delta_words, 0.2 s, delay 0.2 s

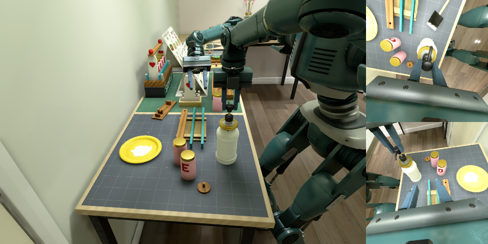R 42 334 766, 1 66 -75, -100 -2 -3, 44. L 134 336 601, 0 100 0, 99 0 -11, 26. Base. Camera 1316, -3 54 84, 100 5 0

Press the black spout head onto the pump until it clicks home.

R right 0 L down 10 near 1 tipaway 0 close 26 B500500500
